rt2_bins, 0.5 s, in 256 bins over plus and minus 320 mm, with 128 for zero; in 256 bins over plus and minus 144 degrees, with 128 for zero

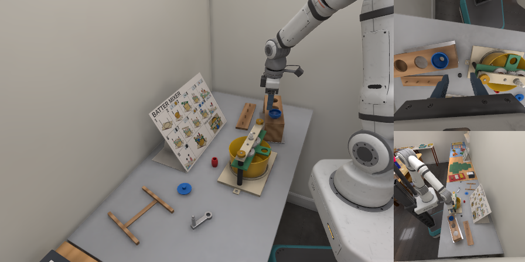R 267 -372 210, 1 0 -100, 21 98 0, 48. Base. Camera 469 514 741, 9 -80 -60, -100 -7 -7

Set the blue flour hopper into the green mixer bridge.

0 115 110 111 128 128 124 93 128 128 128
